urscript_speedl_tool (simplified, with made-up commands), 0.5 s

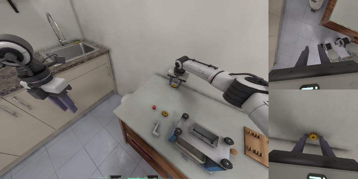R 331 506 543, 20 94 27, -80 0 60, 53. L -291 348 218, 0 100 0, 98 0 -19, 37. Base. Head 0 46. Camera 526, 0 72 70, 100 0 0

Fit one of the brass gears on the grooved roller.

right: speedl(in_tool([0.000, 0.000, 0.004, 0.01, 0.00, 0.00]), a=5)
right: rq_move(230)
left: speedl(in_tool([0.000, 0.000, 0.000, 0.00, 0.00, 0.00]), a=5)
left: rq_move(182)
set_base([0.000, 0.000, 0.000])
set_head([0.00, 0.00])
